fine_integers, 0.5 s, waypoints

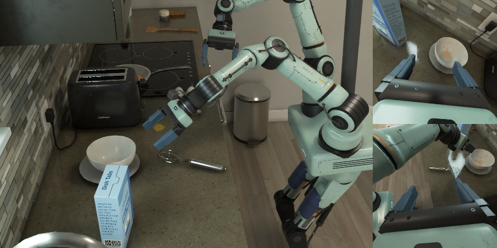R 387 25 259, 15 77 -62, 99 -9 14, 94. L 619 288 150, 79 23 -57, 34 -94 9, 94. Camera 556 1459 924, -3 -85 -53, -100 5 -2
38749,2544,25941,-17584,-17188,-9800,9369,61855,28782,15007,-26577,-5368,-14235,9379

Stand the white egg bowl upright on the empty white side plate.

done
